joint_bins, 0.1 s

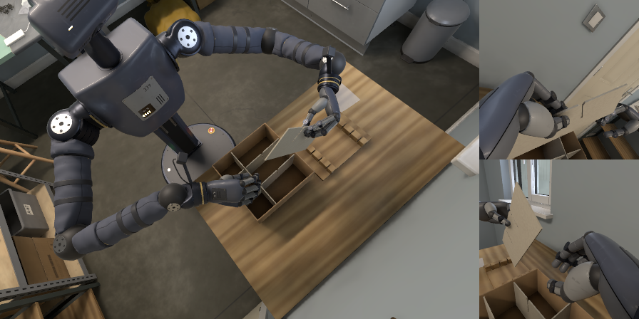R joints 80 38 -78 110 58 -29 66, 545 54 276, 3 71 -70, 83 38 41, 19, tips 15 30 125, 21 64 125, 4 63 125, -12 64 122, -27 66 109. L joints 39 56 -19 89 125 -56 20, 575 258 312, -10 -96 -25, -99 13 -10, 0, tips 15 -37 125, 21 -51 126, 4 -51 125, -13 -50 122, -28 -49 109. Torso joints 594. Base. Camera 716 -26 924, -34 14 -93, 69 71 -14

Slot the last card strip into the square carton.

116 127 142 131 115 123 154 51 128 128 128 128 128 128 128 128 128 128 128 128 128 128 128 126 121 130 131 132 136 133 0 128 128 128 128 128 128 128 128 128 128 128 128 128 128 128 128 128 128 128
